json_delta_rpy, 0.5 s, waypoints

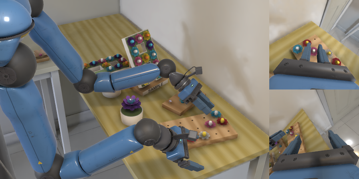R 568 -229 129, 74 18 -65, -11 -92 -38, 94. L 704 23 98, 64 -50 -58, -62 -79 0, 25. Base. Camera 252 -1011 922, 13 82 -55, 98 -17 -2

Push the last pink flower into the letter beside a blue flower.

{"right": {"position": {"x": -0.2, "y": 0.2, "z": 0.2}}, "left": {"position": {"x": 7.4, "y": -12.5, "z": -15.8}, "rotation": {"roll": 0.0, "pitch": 0.0, "yaw": 0.1}}, "base": {"forward": 0.2, "left": 0.0, "turn_left": 0.0}}
